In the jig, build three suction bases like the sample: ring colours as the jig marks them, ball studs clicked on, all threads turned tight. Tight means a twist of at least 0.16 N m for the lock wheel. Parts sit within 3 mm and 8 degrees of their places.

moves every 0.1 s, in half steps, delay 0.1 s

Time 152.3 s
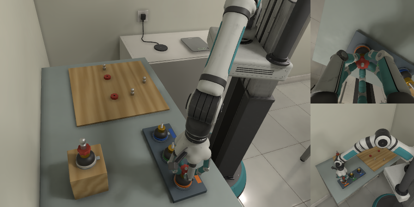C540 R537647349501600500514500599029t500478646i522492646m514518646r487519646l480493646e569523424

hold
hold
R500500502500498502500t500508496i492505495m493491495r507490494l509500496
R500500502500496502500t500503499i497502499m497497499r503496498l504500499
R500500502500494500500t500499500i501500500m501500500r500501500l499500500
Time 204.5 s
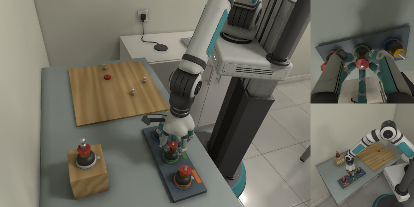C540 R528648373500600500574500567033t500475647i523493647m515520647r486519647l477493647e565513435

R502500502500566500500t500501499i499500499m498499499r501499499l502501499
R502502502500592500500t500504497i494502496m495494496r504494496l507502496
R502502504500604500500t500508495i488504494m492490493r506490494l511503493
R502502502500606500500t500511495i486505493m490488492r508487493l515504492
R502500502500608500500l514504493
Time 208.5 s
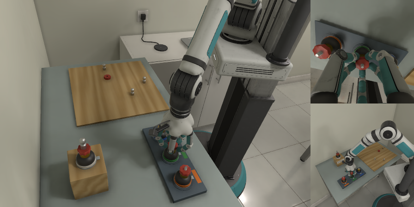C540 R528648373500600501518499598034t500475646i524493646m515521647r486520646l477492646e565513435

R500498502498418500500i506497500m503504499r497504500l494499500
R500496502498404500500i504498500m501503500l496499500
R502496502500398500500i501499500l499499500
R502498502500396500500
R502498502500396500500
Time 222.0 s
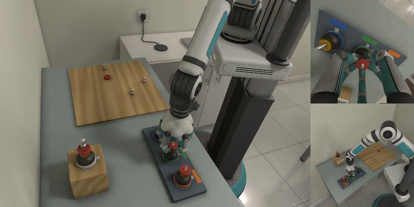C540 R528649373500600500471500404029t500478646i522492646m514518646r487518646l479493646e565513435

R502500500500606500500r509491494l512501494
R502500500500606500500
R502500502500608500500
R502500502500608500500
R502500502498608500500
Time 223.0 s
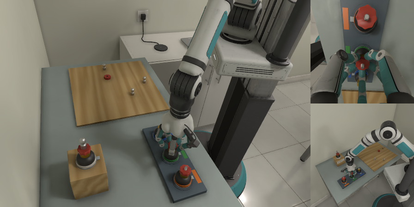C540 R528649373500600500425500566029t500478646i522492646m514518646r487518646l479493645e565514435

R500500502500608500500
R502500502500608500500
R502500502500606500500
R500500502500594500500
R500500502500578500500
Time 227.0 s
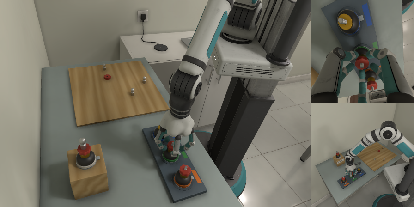C540 R528649373500600500574500433042t500471646i528490646m517524647r483524647l472491647e565514435

R502498502500396500500
R502498502498396500500
R500498502498396500500
R500496502500396500500
R502496502500396500500
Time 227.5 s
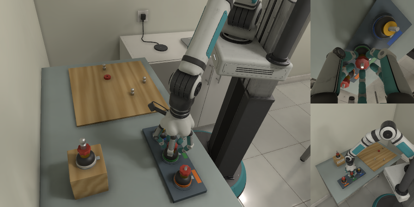C540 R528648373500600500597500523042t500471646i528490646m517524647r483524647l472491647e565513435

R502498502500410500500
R502498502500430500500
R502498502500454500500
R502498502498472500500
R500498502498486500500
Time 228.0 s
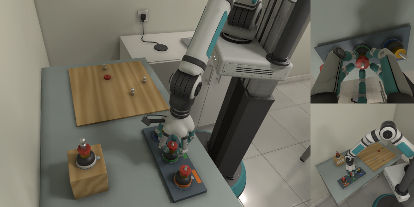C540 R528648372500600500569500573042t500471646i528490646m517524647r483524647l472491647e565513435

hold
hold
R502498502500504502500i500501500m500499500l501500500
R502498502500506502500t500503501i497502500m498496500r502497500l505501500
R502498502500506500500t500504501i496502500m497496500r503496500
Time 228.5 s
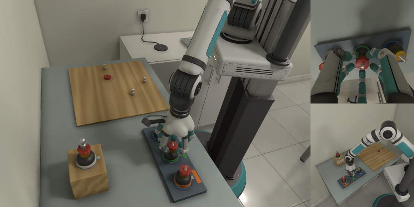C540 R528648372500600500569500573042t500471646i527491646m517523647r483523647l473491647e565513435

R502498502500510500500i496501500m497496500l505501500
R502498502500520500500t500505500i495501500m497496500r503496500l505502500
R502498502500536500500t500506500i496501500m497496500r503496500l505502500
R502500502500566500500t500504500i495502500m499499500r501498500l505502500
R502502502500592500500t500502499i499501499m498498499r501498499l502500499
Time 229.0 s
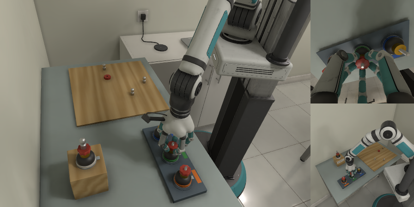C540 R528648372500600500587500549032t500476648i523492647m515519648r486520648l478493648e565513435

R502502502500604500500t500505497i494503497m495493496r504493496l507502496
R502504504500608500500t500509495i489504494m491489494r507489494l512503494
R502502504500608500500t500512494i486506492m490487492r508487492l514504492
R502500502500608500500t500511495i486506493r508487493l514504493
R502500502500608500500i487506494
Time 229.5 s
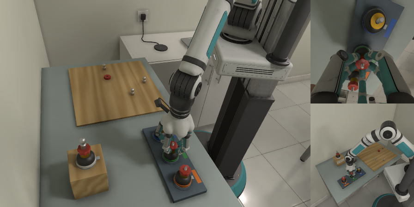C540 R528649373500600500589500455030t500477647i522492646m514518647r487519646l480494646e565514435

R502500502500606500500
R502500502500606500500m491489493
R502500502500608500500
R502500502500608500500
R502500502500608500500
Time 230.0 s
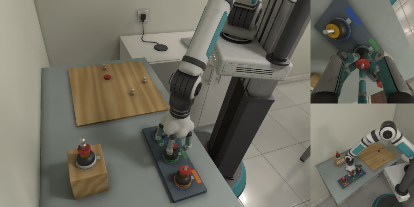C540 R528649373500600500511500401030t500477647i521492646m514518647r487519646l479494646e565514435

R502500502498608500500
R502500500498608500500
R502500500500606500500
R502500500500606500500
R502500500500608500500
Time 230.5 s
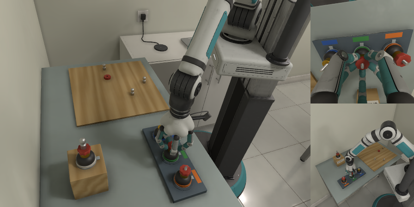C540 R528649373500600500423500437030t500477647i521492646m513518647r487519646l479494646e565514435

R502500500500608500500
R502500500500608500500
R502500502498608500500
R502500502498602502500
R502500500500582500500
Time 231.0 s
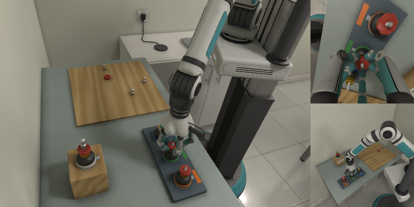C540 R528649373500600500404500530030t500477647i521492646m513518647r487519646l479494646e565514435

R502500500500560500500i488507493r507487493l514503493
R500500502500548500500
R502500502500546500500
R502500500500546500500
R502500502498544500500
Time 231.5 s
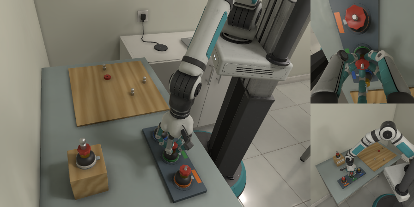C540 R528649373500600501430500571030t500477647i521493646m513518647r486519646l479494646e565514435

R502500502498544502500
R502500502500546500500
R502500500500546500500
R500500500500546500500
R500500502500546500500
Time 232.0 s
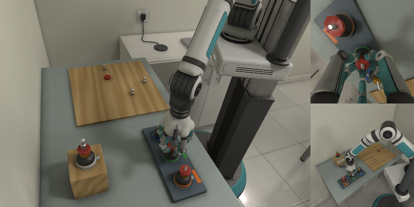C540 R528649373500600500465500594030t500478647i521492646m514518647r487520646l479495646e565514435

R500500502500546500500
R500500502500546500500i489509494m489490493l515500493
R502500500500544500500
R502500502500534502500i489511493m487491493r505485493l515497493
R502500502498522502500i490512493
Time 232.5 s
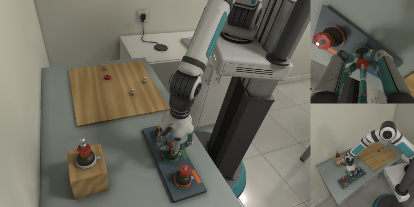C540 R528649373500600501502499600029t500478646i521490646m516517647r489520646l479497646e565514435

R502500502498518500500i490513493m486492493r504484493l516496493
R500500502500518500500
R500500502500516500500i490514493m484493492l515494493
R502498502500498500500
Ri490515493m483494492r503485493l516492493
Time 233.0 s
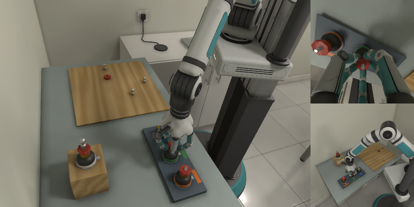C540 R528649373500600500511500599029t500479646i521489646m516516646r488519646l479497646e565514435

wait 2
Rm483494493
Rt500507497i491507495m491493495r504489495l511499495
Rt500502499i497504499m495498499r501496499l504498499
R502496502t500499500i501500500m500501500r500501500l500499500
Rm500501500l499499500
R502496502t500499500i501501500r499501500
Ri501501500m500501500l499499500
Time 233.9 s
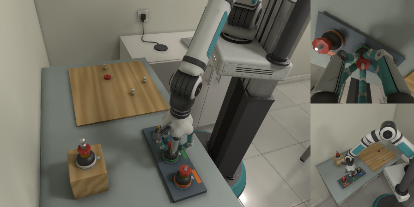C540 R528649373500600500510500599033t500477647i522488646m518518647r487521647l477497646e565513435

Rt500497500i503500500m501503500r498502500l497498500
Rt500493500i508500500m502507499r496504500l493496500
R500494502500498500500t500490500i513500500m503509500r494507500l491495500
R500480502498492500500t500488500i513499500m505511500r492509500l489494500
R502466502498484500500i508499500m504507500r494507500
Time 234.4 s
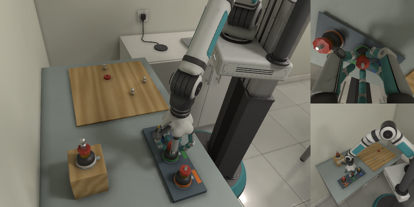C540 R528647373500600500508500600050t500467647i533488646m520526647r482527647l469492646e565513436

R502452504500474500500i503500500l495497500
R498448508500466500500m500502500
R490456518500464500500m500501500
R482470532500464500500
R470486550500462500500
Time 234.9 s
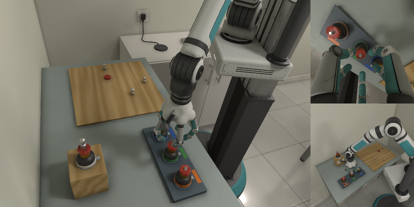C540 R526636376500600499478501598060t500462647i536488646m522530647r478531647l464489646e567506442

R461496564500462500500
R457504570500464500500
R455506572500464500500
R455506574502462500500
R455506574502462500500
